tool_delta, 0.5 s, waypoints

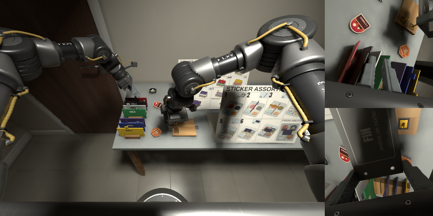R 20 496 368, -20 93 31, 17 35 -92, 84. L -133 462 482, 51 84 -16, 18 -29 -94, 14. Base. Head 0 50. Camera 616, 0 77 64, 100 0 0

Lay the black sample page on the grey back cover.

R559527537469515519490 L473478522521490535500 B500500500
